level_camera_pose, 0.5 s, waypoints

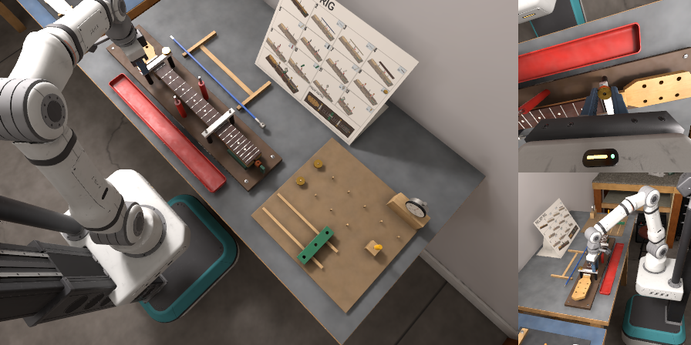R -368 797 596, 0 100 0, -58 0 81, 24. Camera 891, -2 95 31, 100 2 0
R408699399500600500442500581024

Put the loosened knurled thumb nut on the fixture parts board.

R408699399500600500404500527000
